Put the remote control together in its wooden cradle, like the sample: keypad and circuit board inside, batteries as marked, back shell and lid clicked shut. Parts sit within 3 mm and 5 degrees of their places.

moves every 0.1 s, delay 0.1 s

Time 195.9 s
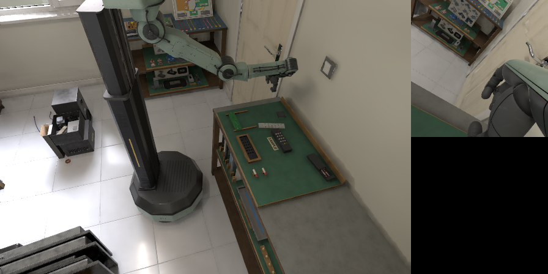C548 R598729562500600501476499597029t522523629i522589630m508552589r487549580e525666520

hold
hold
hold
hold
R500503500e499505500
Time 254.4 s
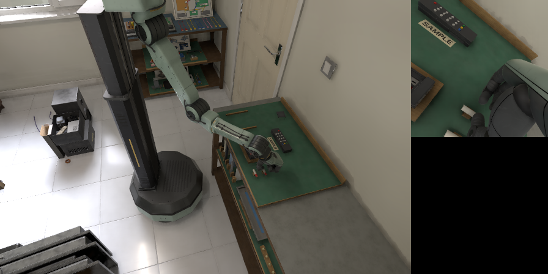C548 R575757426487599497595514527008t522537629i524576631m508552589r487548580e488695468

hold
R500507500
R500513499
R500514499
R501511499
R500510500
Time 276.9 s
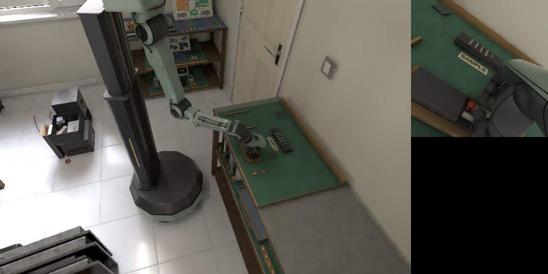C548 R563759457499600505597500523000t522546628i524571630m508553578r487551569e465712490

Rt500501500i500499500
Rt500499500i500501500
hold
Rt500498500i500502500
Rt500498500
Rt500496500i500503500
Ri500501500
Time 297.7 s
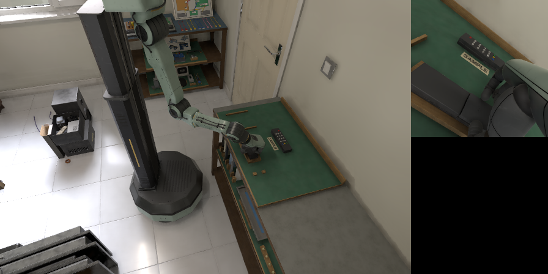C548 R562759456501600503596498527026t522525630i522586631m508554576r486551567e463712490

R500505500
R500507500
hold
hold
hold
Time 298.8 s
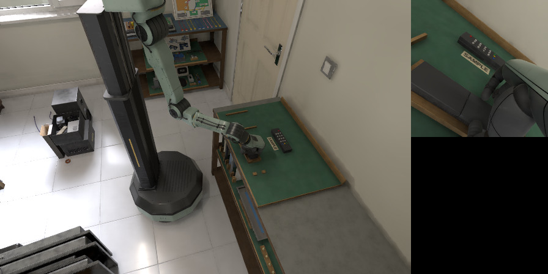C548 R562760456501600503596498527027t522524629i522586631m508554576r486551567e464712490

Ri500502500
Rt499497502i499504500
Rt497496505i498508505m500499504r500499503
Rt498497503i498505504m500500507r500497507
Rt499499502i499502503m500500507r500497508
R500498501m500500507r500498507
R500490501t500500501m500499506r500500505
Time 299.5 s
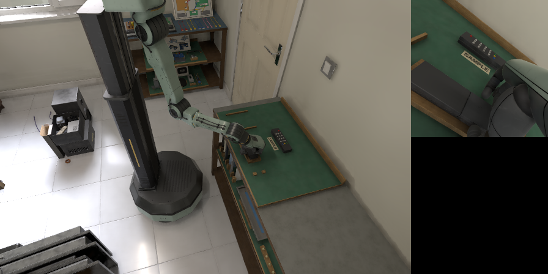C548 R562760456501600503596498527035t520520633i521593635m508554583r486548575e464712490

R499482500500500499500t501500500m500499505r500500504
R497475499498501496500
R494472500496502492500t500498503i499502503
R492472500494501489500t499495509i499505509m500500501
R490474499493501487500t499493513i499508514
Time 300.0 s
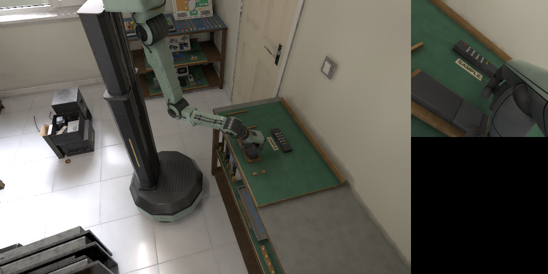C548 R561748456510599499596491526036t521519635i520594637m508552589r486548580e458714494

R489475499492501486500t497492511i500504510
R489476499492500485500t503495506i500504505
R490476499491500485500
R490476499491500486500t502499501
R492481500493499489500t499499500
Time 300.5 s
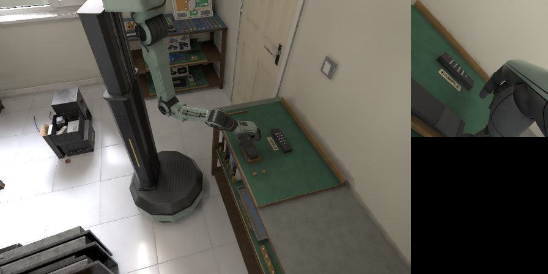C548 R556734455536592484591469528049t522510649i519603650m508552590r486548580e444716503

R495487499495499493500t497499500
R498493499498500496500
hold
hold
hold
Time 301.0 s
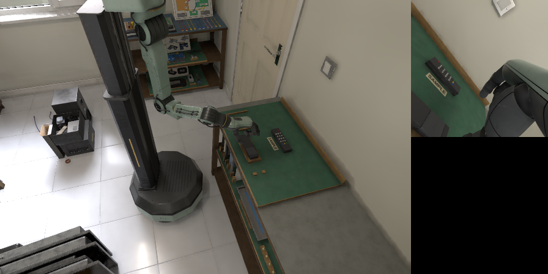C548 R554729455545587479587462531050t519509649i519603650m508552590r486548580e441716506

hold
hold
hold
hold
hold
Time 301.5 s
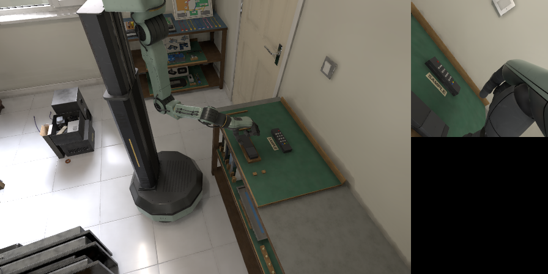C548 R554729454545587479587462531050t519509649i519603650m508552590r486548580e441716506

hold
hold
hold
hold
hold
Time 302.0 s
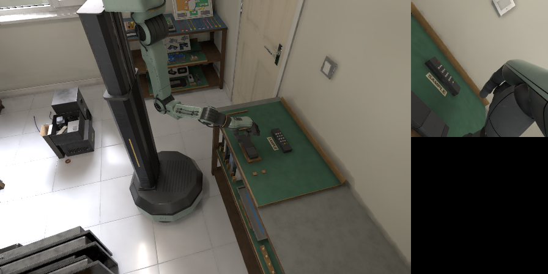C548 R554729454545587479587462531050t519509649i519603650m508552590r486548580e441716506

done
